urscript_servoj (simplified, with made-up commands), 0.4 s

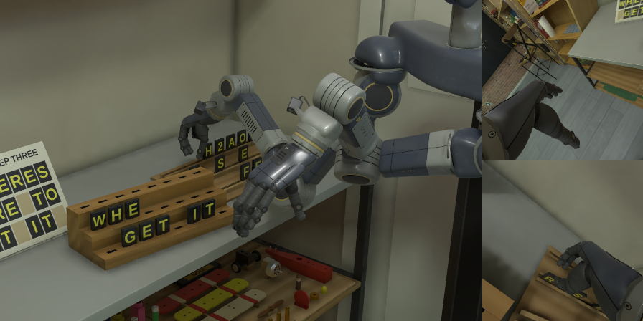R joints 30 39 38 95 -19 -84 -12, 350 -633 105, 3 -7 -100, 44 -90 8, 21, tips 15 29 125, 24 65 126, 6 65 125, -10 40 66, -22 39 59. L joints -56 77 53 104 -60 -98 -32, 505 114 261, 0 0 -100, -100 0 0, 96, tips 15 12 123, 21 -106 124, 4 -106 125, -13 -107 122, -28 -104 102. Torso joints 561. Base. Camera 1078 1220 843, -40 -85 -36, -91 42 2
right: servoj([0.5256, 0.6840, 0.6653, 1.6664, -0.3241, -1.4694, -0.2084])
right: rq_move(199)
right: set_thumb([0.015, 0.029, 0.125])
right: set_index([0.024, 0.065, 0.126])
right: set_middle([0.006, 0.065, 0.125])
right: set_ring([-0.010, 0.040, 0.066])
right: set_little([-0.022, 0.039, 0.059])
left: servoj([-0.9791, 1.3362, 0.9258, 1.8204, -1.0510, -1.7181, -0.5528])
left: rq_move(0)
left: set_thumb([0.015, 0.012, 0.123])
left: set_index([0.021, -0.106, 0.124])
left: set_middle([0.004, -0.106, 0.125])
left: set_ring([-0.013, -0.107, 0.122])
left: set_little([-0.028, -0.104, 0.102])
set_torso([0.561])
set_base([0.000, 0.000, 0.0000])

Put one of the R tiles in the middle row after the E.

right: servoj([0.5301, 0.6371, 0.6834, 1.6472, -0.2932, -1.4084, -0.2085])
right: rq_move(198)
right: set_thumb([0.015, 0.028, 0.125])
right: set_little([-0.021, 0.039, 0.059])
set_base([0.000, 0.000, 0.0004])
